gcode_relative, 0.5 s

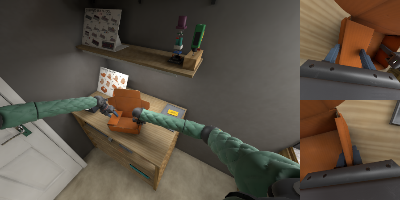R 770 -29 21, 25 -8 -96, -31 -95 0, 16. L 833 198 95, 4 -35 -93, -29 -90 33, 59. Base. Camera 148 -9 852, 74 -12 -66, -16 -99 0

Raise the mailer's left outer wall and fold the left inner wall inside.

T1 G91 G1 X0.1 Y-0.5 Z-0.1 A0.0 B0.0 C0.0 S14.9
T2 G91 G1 X-0.6 Y-0.4 Z-0.7 A0.0 B0.0 C0.0 S58.9
